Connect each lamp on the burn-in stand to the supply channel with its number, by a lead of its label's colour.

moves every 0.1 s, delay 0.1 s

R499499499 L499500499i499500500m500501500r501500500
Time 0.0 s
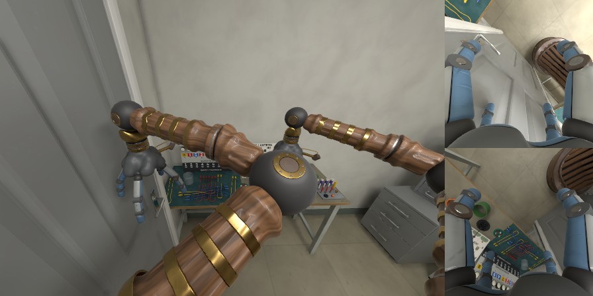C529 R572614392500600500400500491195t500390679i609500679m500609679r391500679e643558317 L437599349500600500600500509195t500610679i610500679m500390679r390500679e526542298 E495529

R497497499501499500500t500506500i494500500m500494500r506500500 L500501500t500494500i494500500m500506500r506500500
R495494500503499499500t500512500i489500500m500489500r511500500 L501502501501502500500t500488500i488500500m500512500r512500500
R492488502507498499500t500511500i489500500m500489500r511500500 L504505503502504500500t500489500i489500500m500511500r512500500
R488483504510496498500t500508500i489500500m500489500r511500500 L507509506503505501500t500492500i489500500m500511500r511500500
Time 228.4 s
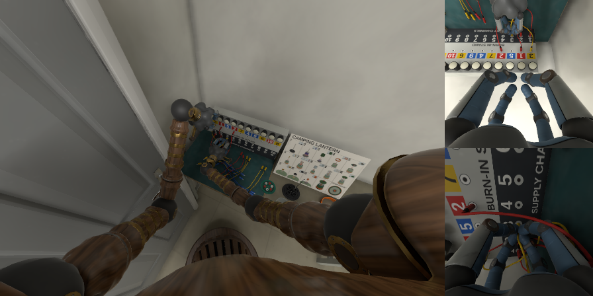C554 R506719424543512589433571523000t500488674i510500672m500508672r491500672e540668291 L485643401529574560414547483020t500520679i520500679m500480679r480500679e441661287 E490554

hold
hold
R509499512t500516489i477500484m500479484r522500484
R511500513t500523483i469500475m500470475r531500475
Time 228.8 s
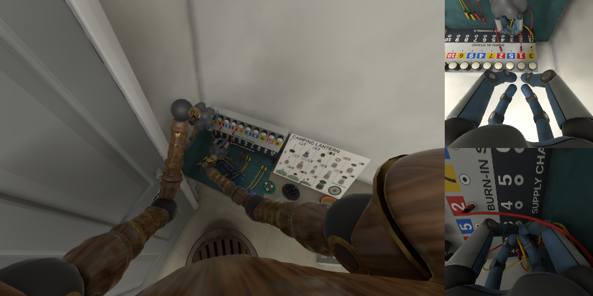C554 R507719425543512589433571523000t500488674i510500672m500508672r491500672e540668291 L485643401529574560414547483020t500520679i520500679m500480679r480500679e441661287 E490554

R512500514t500524482i468500473m500469473r532500473
R513500514
Ri467500472
hold
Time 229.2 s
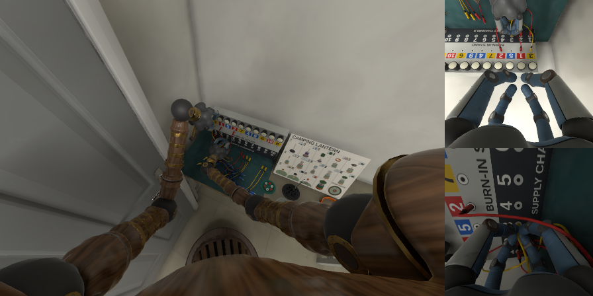C554 R507720425543511590433571523000t500488674i510500672m501508672r491500672e541668292 L485643401529574560414547483020t500520679i520500679m500480679r480500679e442661287 E490554

hold
hold
R506499506
R500499500
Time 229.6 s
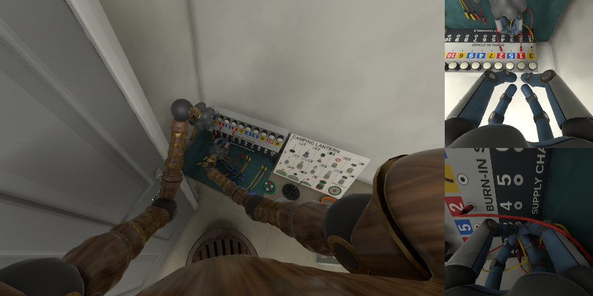C554 R507719425543511590433571523000t500488674i510501672m501508672r491501672e541668292 L485643402529574560414547483020t500520679i520500679m500480679r480500679e442661287 E490554

R499499498
Rt500523483i468499473
R501499498t500516489i476499483m499478483r523500483
Rt500501499i496499498m499498498r504500498
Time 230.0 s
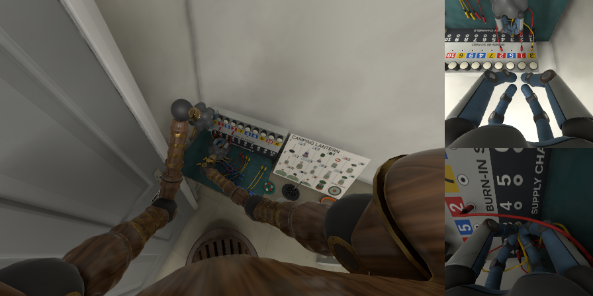C554 R506719424543511590433570523000t500488674i510501672m501508672r491501672e539668290 L485643401529575560414547483020t500520679i520500679m500480679r480500679e441661286 E490554

Rt500491505i511499506m499513507r489499506
R500498498t500489505i514499506m500516507r486499507
R499497495t500489505i514499506m500517507r485499507
R496497490t500496501i506500502m500512504r494500502
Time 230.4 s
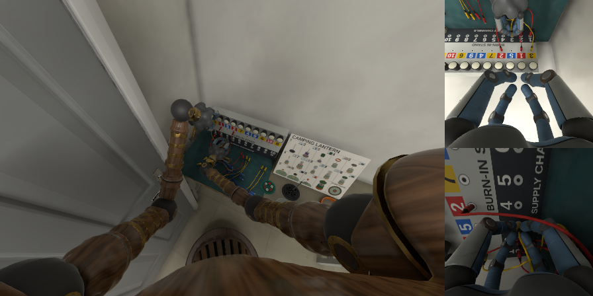C554 R506719423543512589433570523021t500479679i520500678m500519677r480500678e540668290 L485643401529575560414547483020t500520679i520500679m500480679r480500679e441661286 E490554

R492494483i501500501m500508503
R490491479t500501499r501500499
R491490481t500501500i499500500m500501501
R493491485t500499500i501500499m500498498r499500500
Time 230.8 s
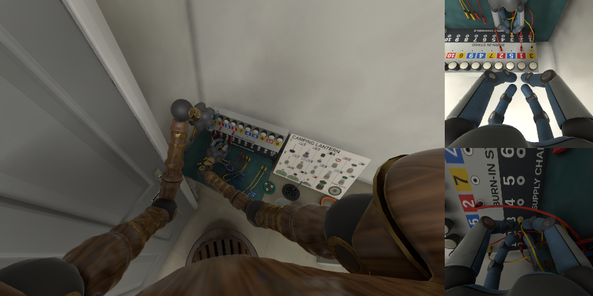C554 R502717416543512589433570523032t500477679i524500679m500528681r477500679e541669285 L485643401529575560414547483020t500520679i520500679m500480679r480500679e441661286 E490554

R496490488m500496498
R497488487501500499500t500498500i502500500m500498498r498500500
R495481482503500499500r498500500
R493475476503500499500t500497500i503500500m500502500r497500500
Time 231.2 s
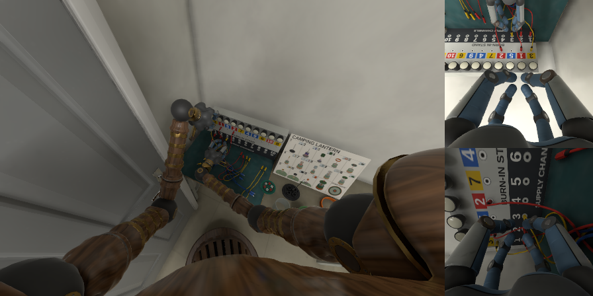C554 R500712410543511590433571524031t500475679i525500679m500525679r476500679e542671280 L485643401529575560414547483020t500520679i520500679m500480679r480500679e441661286 E490554

R492469469504500498500m500502500
R491464464505500498500t500498500m500502500r498500500 L501499498
R492464463505501498500 L506502497
R496466464504501498500 L513505496500501500500
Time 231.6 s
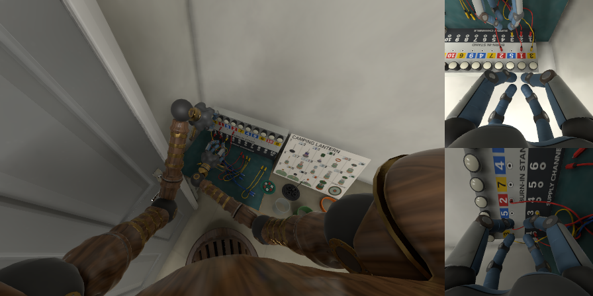C554 R496697397543506590434571527035t500473679i527500679m500527679r473500679e546673271 L485643401529574560414547483020t500520679i520500679m500480679r480500679e441661286 E490554

R507472466504500498500 L522509493499501501500
R518479468 L531512490498501502500
R530487470502501499500 L540516487498502502500
R539492471502501499500 L545518486498502501500
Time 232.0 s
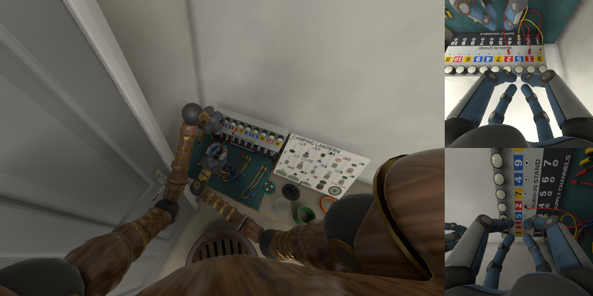C554 R501686382543502590436571529036t500472679i527500679m500528679r473500679e552675257 L496648398529576558413546484020t500520679i520500679m500480679r480500679e444662285 E490554

R545496472 L547519485497502501500
R547497473 L547519485497502502500
R547497474 L546519485498502502500
R547497473 L546520485498502501500
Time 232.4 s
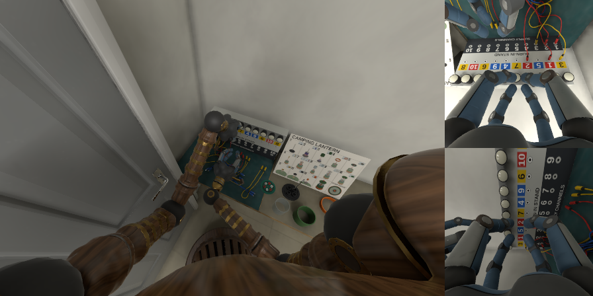C554 R521684371543501590436571530036t500472679i527500679m500528679r473500679e563674237 L517657392528579554411543484020t500520679i520500679m500480679r480500679e449662284 E490554

R547498473e519486455 L546520485497502501500
R546498473 L546519485497502501500
R546497473 L546519485498502501500
R546497472 L546520485498502501500
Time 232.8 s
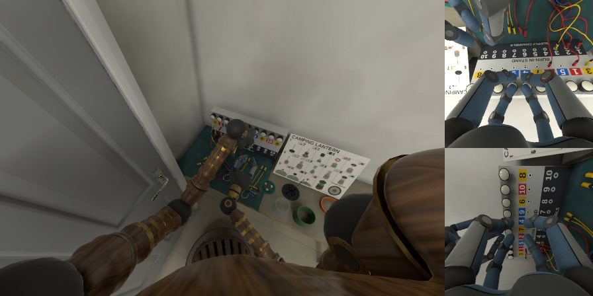C554 R541684359543501590436571530036t500472679i527500679m500528679r473500679e572668216 L537666386528582550410540485020t500520679i520500679m500480679r480500679e456661285 E490554

R546497473 L546519485497502501500
R546497473 L545519484497502501500
R545497473 L545519484498502501500
R545497473 L543520485498502501500
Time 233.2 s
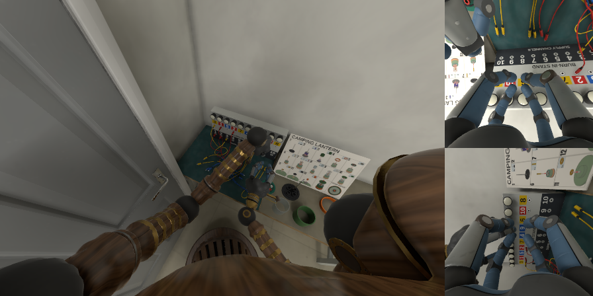C554 R562683348543501590436571530036t500472679i527500679m500528679r473500679e583658200 L558676379527585545408537486020t500520679i520500679m500480679r480500679e464658287 E490554

R545497473 L538523487498502501500
R544497473 L532526489498502501500
R539497476 L522532492498502500500
R533497480 L513538495
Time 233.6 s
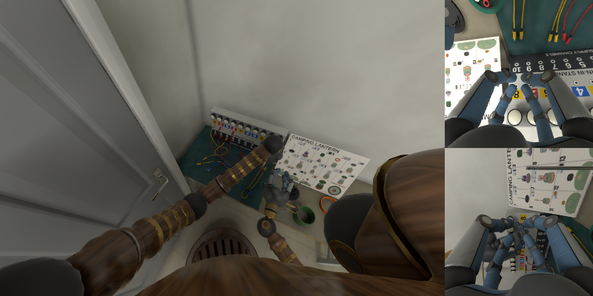C554 R582682337543501590436571530036t500472679i527500679m500528679r473500679e593645187 L574687375526587542407534487020t500520679i520500679m500480679r480500679e472655289 E490554

R523497485 L505543497499501500500
R514498490 L500545498499501500500
R507499495 L498541500
L497535500500501500500
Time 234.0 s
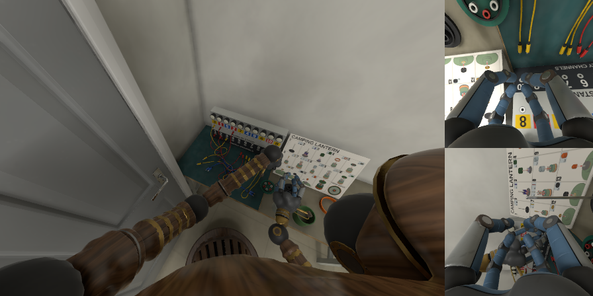C554 R591681332543501590436571530036t500472679i527500679m500528679r473500679e599637182 L577707374526588540407533487020t500520679i520500679m500480679r480500679e473655287 E490554

L497525500
L498515499
L499506499
hold
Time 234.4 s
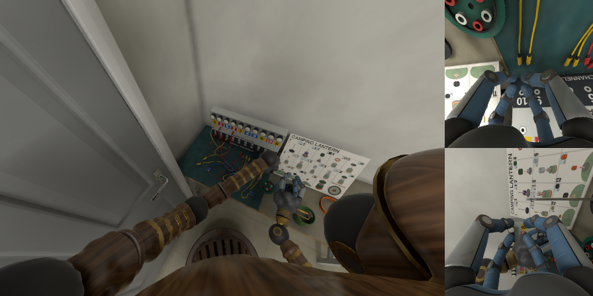C554 R592681331543500590436571530036t500472679i527500679m500528679r473500679e599637182 L577717374526588539406533488020t500520679i520500679m500480679r480500679e473656286 E490554

L499499499
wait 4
R498499498 L498498499
hold
R499499499
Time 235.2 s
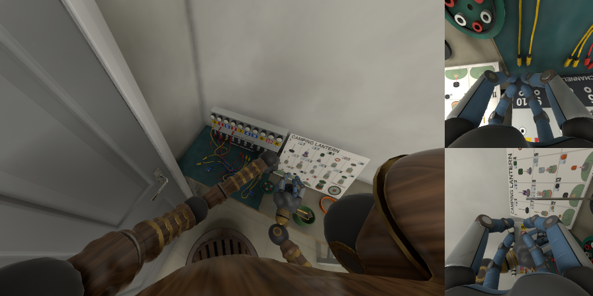C554 R591681331543501590436571530036t500472679i527500679m500528679r473500679e599637182 L577717374526588540406533488020t500520679i520500679m500480679r480500679e473656286 E490554

L499499499499500500500
hold
L500502499501500499500
L500507500504499498500
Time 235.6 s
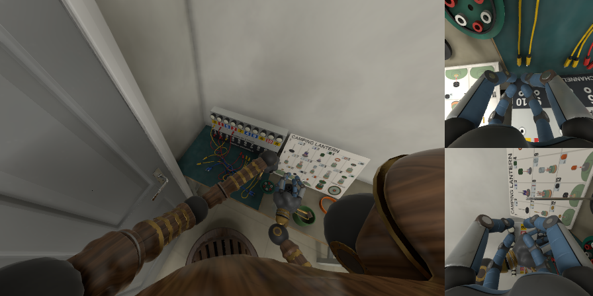C554 R591681331544500590436571530036t500472679i527500679m500528679r473500679e599637182 L577717374526588539406533488020t500520679i520500679m500480679r480500679e473656286 E490554

L500513500506499496500
L500519500507499495500
L500520501507499495500
L500517501504499497500
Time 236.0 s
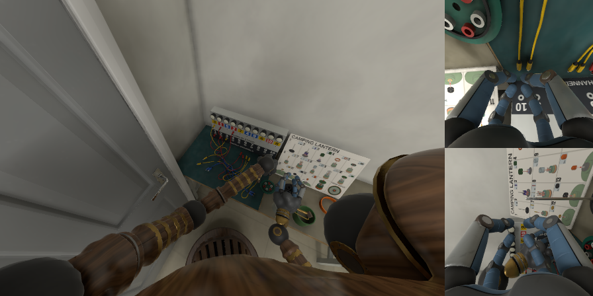C554 R591681331544500590436571530036t500472679i527500679m500528679r473500679e599637182 L577724375531583547409539490020t500520679i520500679m500480679r480500679e471659282 E490554

L500512500
L500507500
L500503499
hold
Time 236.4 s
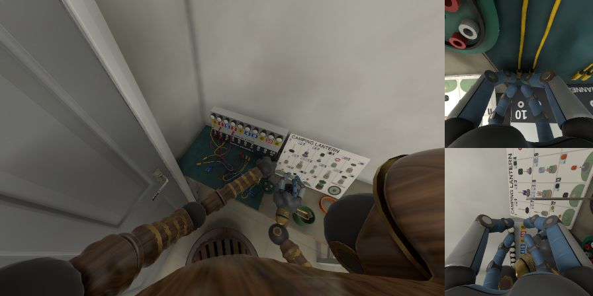C554 R592681331544500590436571530036t500472679i527500679m500528679r473500679e599637182 L578729376532581549409541490018t500518678i520500679m500480679r480500679e471660281 E490554

Lt500502501
Lt500499501i498500500m500502500r503500500
Lt500496500i496500500m500505500r505500500
Lt500495500i495500500r505500500
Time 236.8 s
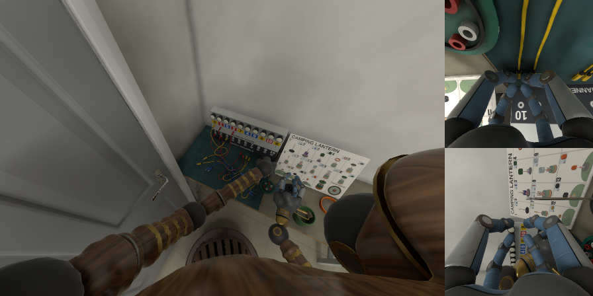C554 R592681331544500590436571530036t500472679i527500679m500528679r473500679e599637182 L578729375532581549409541490018t500519679i519500679m500481679r481500679e471660281 E490554

Lt500494500i495500500m500505500r506500500
Lt500494500i494501500m500505500r506500500
Lt500493499i493501499m500505500r506500500
Lt500492498i491502498m500506499r506500499
